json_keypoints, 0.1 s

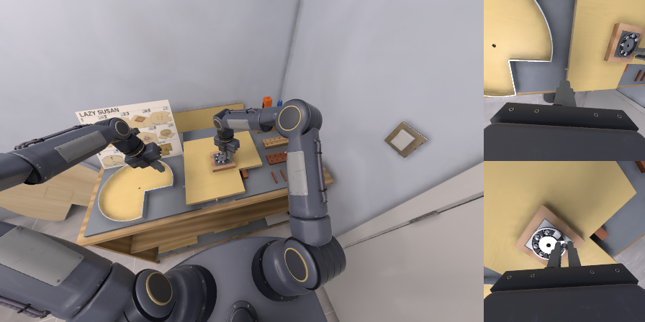R 564 -75 116, -1 0 -100, -69 -73 1, 12. L 495 210 200, 0 -26 -96, 2 -96 26, 0. Base. Head -14 52. Camera 47 -17 739, 60 -15 -79, -24 -97 0
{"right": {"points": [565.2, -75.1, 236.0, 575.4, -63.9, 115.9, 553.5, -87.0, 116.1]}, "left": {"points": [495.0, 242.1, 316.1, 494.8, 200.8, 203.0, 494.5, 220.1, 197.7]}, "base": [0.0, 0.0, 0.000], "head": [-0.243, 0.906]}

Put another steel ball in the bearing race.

{"right": {"points": [565.1, -66.4, 222.0, 571.4, -59.7, 102.0, 557.4, -74.0, 102.1]}, "left": {"points": [495.0, 241.8, 316.2, 494.9, 200.4, 203.1, 494.5, 219.9, 197.8]}, "base": [0.2, -0.1, 0.000]}
